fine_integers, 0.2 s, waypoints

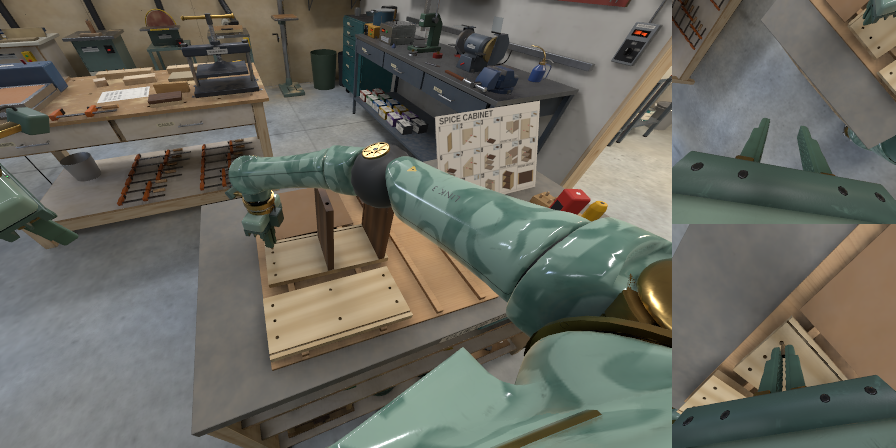R 587 -116 939, -1 0 -100, 72 -69 0, 6. L 546 183 1186, 38 0 -92, -85 -40 -35, 40. Base. Head -30 45. Camera 113 -41 1453, 61 -35 -71, -50 -87 0
58710,-11592,93943,28887,12343,-123,600,54587,18342,118609,-24233,15786,-4845,3961,0,0,0,-5247,7857

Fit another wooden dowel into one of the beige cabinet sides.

58549,-11544,93391,28924,12210,61,0,54581,18324,118620,-24229,15785,-4842,3961,-8,-8,-2,-5219,7853
